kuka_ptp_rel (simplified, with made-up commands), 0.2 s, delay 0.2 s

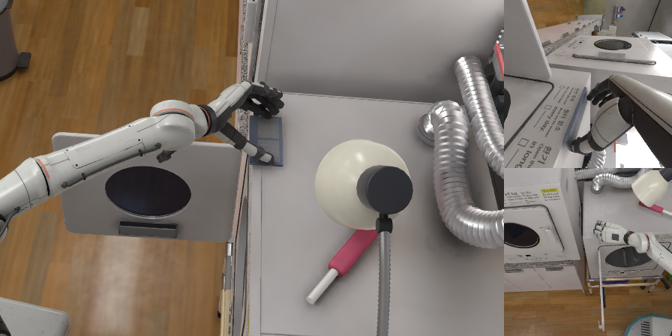R joints -47 3 89 8 27 -89, 558 516 1185, 81 16 -56, -17 98 5, 108, tips 20 1 177, 29 132 178, 6 129 178, -18 129 173, -39 133 153. Torso joints 384. Camera 637 -673 2492, -5 64 -77, 98 19 9

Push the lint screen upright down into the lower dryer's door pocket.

PTP_REL {A1 0.24, A2 -0.37, A3 1.15, A4 2.79, A5 -1.36, A6 -1.39}
GRIP(92.9)
SET_thumb({thumb_x -0.2, thumb_y -3.0, thumb_z 0.3})
SET_index({index_x -0.1, index_y 1.3, index_z 0.6})
SET_little({little_x 0.3, little_y -1.7, little_z 0.6})
